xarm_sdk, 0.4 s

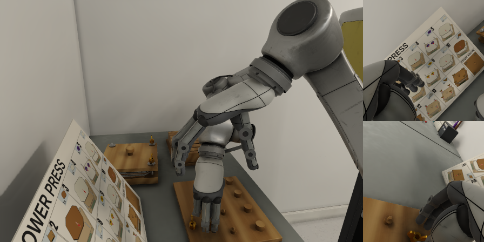R 500 117 40, 0 0 -100, 28 96 0, 27, tips 15 29 135, 25 72 136, 7 72 135, -11 43 71. L 520 219 257, 0 0 -100, -100 0 0, 104, tips 9 10 133, 25 -112 135, 6 -113 135, -11 -113 131. Base. Camera 599 571 454, -5 -94 -33, -100 5 2
right.set_servo_cartesian([499.5, 117.5, 40.1, -179.9, -0.1, 163.6])
right.set_gripper_position(225)
right.move_thumb(14.9, 28.8, 134.6)
right.move_index(25.5, 72.4, 135.6)
right.move_middle(7.1, 72.3, 135.3)
right.move_ring(-10.7, 43.2, 71.4)
left.set_servo_cartesian([520.2, 218.8, 257.0, 179.8, -0.1, -90.0])
left.set_gripper_position(850)
left.move_thumb(8.8, 10.0, 133.1)
left.move_index(24.9, -112.4, 134.9)
left.move_middle(6.5, -112.6, 135.3)
left.move_ring(-11.3, -113.2, 131.3)
base.move(0.0, 0.0, 0.0)

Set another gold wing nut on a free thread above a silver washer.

right.set_servo_cartesian([500.4, 117.3, 29.1, -180.0, 0.1, 163.6])
right.set_gripper_position(226)
right.move_thumb(14.9, 29.0, 134.6)
right.move_middle(7.1, 72.2, 135.4)
right.move_ring(-10.7, 43.2, 71.5)
left.set_servo_cartesian([520.2, 218.9, 257.0, 179.8, -0.1, -90.0])
base.move(0.1, 0.0, 0.0)
